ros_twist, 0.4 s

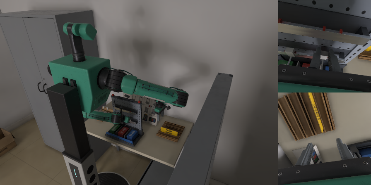R 511 -351 186, 5 -2 -100, -99 12 -5, 59. L 376 -111 191, 85 1 -53, 0 -100 -1, 19. Base. Camera -706 -856 1149, 76 44 -48, 49 -87 -4

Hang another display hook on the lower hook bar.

right_twist: {linear: {x: 0.000, y: 0.000, z: 0.000}, angular: {x: 0.00, y: 0.00, z: 0.00}}
right_gripper: {position: 0.059}
left_twist: {linear: {x: 0.010, y: -0.003, z: -0.009}, angular: {x: 0.16, y: 0.27, z: 0.03}}
left_gripper: {position: 0.000}
cmd_vel: {linear: {x: 0.000, y: 0.000}, angular: {z: 0.000}}
